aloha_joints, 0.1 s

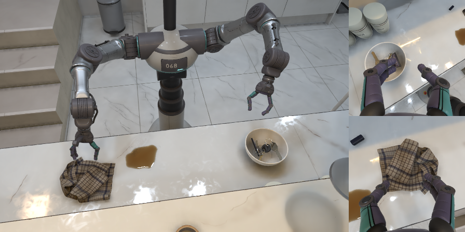R joints 124 39 41 57 113 59 -70, 495 -348 102, 45 -15 -88, -20 -98 6, 54, tips 0 -33 96, 8 32 97, -8 32 97. L joints 152 36 22 80 -23 -47 61, 450 230 192, 54 -34 -77, -53 -85 0, 34, tips 0 23 96, 8 -22 96, -8 -22 96. Torso joints 235. Camera 968 -121 863, -62 9 -78, 14 99 0
[2.647, 0.627, 0.387, 1.400, -0.406, -0.814, 1.071, 0.40, 0.000, 0.023, 0.096, 0.008, -0.022, 0.096, -0.008, -0.022, 0.096, 2.159, 0.673, 0.714, 0.989, 1.977, 1.028, -1.222, 0.65, 0.000, -0.033, 0.096, 0.008, 0.032, 0.097, -0.008, 0.032, 0.097, 0.235]

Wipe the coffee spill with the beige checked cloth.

[2.646, 0.626, 0.386, 1.398, -0.406, -0.813, 1.073, 0.40, 0.000, 0.022, 0.096, 0.008, -0.022, 0.096, -0.008, -0.022, 0.096, 2.156, 0.672, 0.715, 0.986, 1.978, 1.027, -1.224, 0.65, 0.000, -0.034, 0.097, 0.008, 0.032, 0.097, -0.008, 0.032, 0.097, 0.235]
